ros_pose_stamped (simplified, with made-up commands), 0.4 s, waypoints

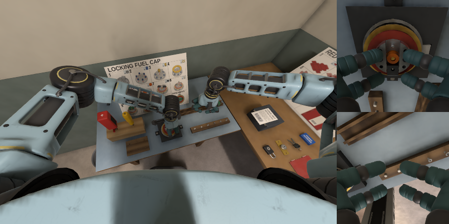R 431 -182 114, 0 0 -100, -14 -99 0, 15, tips 19 -16 109, 19 16 109, -19 16 109, -19 -16 109. L 365 -12 36, 0 0 -100, 96 27 0, 22, tips 19 19 109, 19 -19 109, -19 -19 109, -19 19 109. Base. Head 0 60. Camera 121 -1 636, 50 0 -87, 0 -100 0
right_pose: {position: {x: 0.4308, y: -0.1820, z: 0.1144}, orientation: {x: -0.997, y: 0.071, z: 0.001, w: 0.002}}
right_gripper: {position: 0.0152}
right_thumb: {thumb_x: 0.0186, thumb_y: -0.0157, thumb_z: 0.1093}
right_index: {index_x: 0.0186, index_y: 0.0157, index_z: 0.1094}
right_middle: {middle_x: -0.0186, middle_y: 0.0161, middle_z: 0.1091}
right_ring: {ring_x: -0.0186, ring_y: -0.0158, ring_z: 0.1095}
left_pose: {position: {x: 0.3651, y: -0.0119, z: 0.0359}, orientation: {x: -0.603, y: -0.798, z: -0.001, w: 0.001}}
left_gripper: {position: 0.0219}
left_thumb: {thumb_x: 0.0186, thumb_y: 0.0192, thumb_z: 0.1088}
left_index: {index_x: 0.0186, index_y: -0.0189, index_z: 0.1094}
left_middle: {middle_x: -0.0186, middle_y: -0.0189, middle_z: 0.1093}
left_ring: {ring_x: -0.0186, ring_y: 0.0191, ring_z: 0.1093}
base: {forward: 0.0000, left: 0.0000, turn_left: 0.000}
head: {pan: -0.001, tilt: 1.046}

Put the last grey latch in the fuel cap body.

right_pose: {position: {x: 0.4308, y: -0.1821, z: 0.1144}, orientation: {x: -0.997, y: 0.071, z: 0.001, w: 0.001}}
right_gripper: {position: 0.0151}
right_thumb: {thumb_x: 0.0186, thumb_y: -0.0158, thumb_z: 0.1093}
right_index: {index_x: 0.0186, index_y: 0.0155, index_z: 0.1091}
right_middle: {middle_x: -0.0186, middle_y: 0.0160, middle_z: 0.1091}
right_ring: {ring_x: -0.0186, ring_y: -0.0158, ring_z: 0.1094}
left_pose: {position: {x: 0.3651, y: -0.0106, z: 0.0620}, orientation: {x: -0.592, y: -0.806, z: -0.001, w: 0.002}}
left_gripper: {position: 0.0225}
left_thumb: {thumb_x: 0.0186, thumb_y: 0.0192, thumb_z: 0.1091}
left_index: {index_x: 0.0186, index_y: -0.0194, index_z: 0.1094}
left_middle: {middle_x: -0.0186, middle_y: -0.0193, middle_z: 0.1093}
left_ring: {ring_x: -0.0186, ring_y: 0.0194, ring_z: 0.1094}
base: {forward: -0.0001, left: 0.0001, turn_left: 0.000}
